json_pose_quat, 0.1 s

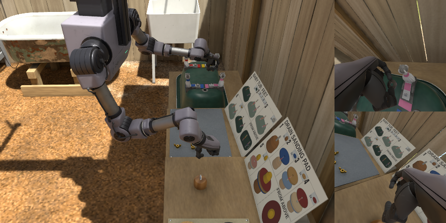R 495 -176 168, 0 0 -100, 76 66 0, 20, tips 15 22 108, 23 71 109, 5 44 74, -11 40 66, -27 38 59. L 442 618 148, 4 -5 -100, -55 -83 1, 9, tips 15 -29 108, 22 -61 109, 5 -45 64, -12 -43 57, -28 -39 52. Base. Camera 550 -1112 1111, -19 77 -60, 98 22 -3
{"right": {"position": [0.495, -0.176, 0.168], "rotation": [0.001, 0.415, 0.910, 0.001], "gripper": 0.020, "thumb": [0.015, 0.022, 0.108], "index": [0.023, 0.071, 0.109], "middle": [0.005, 0.044, 0.074], "ring": [-0.011, 0.040, 0.066], "little": [-0.027, 0.038, 0.059]}, "left": {"position": [0.442, 0.618, 0.148], "rotation": [0.016, 0.957, -0.288, 0.027], "gripper": 0.009, "thumb": [0.015, -0.029, 0.108], "index": [0.022, -0.061, 0.109], "middle": [0.005, -0.045, 0.064], "ring": [-0.012, -0.043, 0.057], "little": [-0.028, -0.039, 0.052]}, "base": [0.000, 0.000, 0.000]}

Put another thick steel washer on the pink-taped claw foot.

{"right": {"position": [0.495, -0.175, 0.168], "index": [0.023, 0.070, 0.109]}, "left": {"position": [0.441, 0.619, 0.102], "rotation": [0.051, 0.953, -0.286, 0.082], "gripper": 0.000, "thumb": [0.017, -0.034, 0.106], "index": [0.022, -0.057, 0.108], "little": [-0.027, -0.039, 0.052]}}
